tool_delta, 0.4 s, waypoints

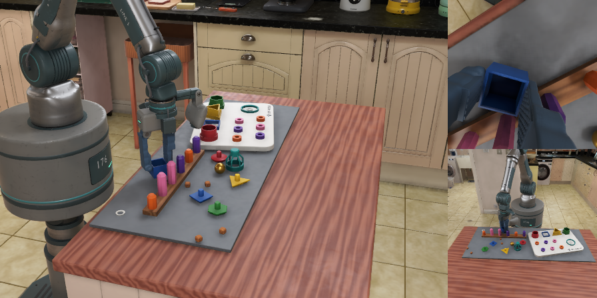R -149 620 1186, 0 100 0, 89 0 45, 39. Base. Camera 669, 0 44 90, 100 0 0

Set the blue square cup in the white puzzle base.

R527533427500500509495 B500500500
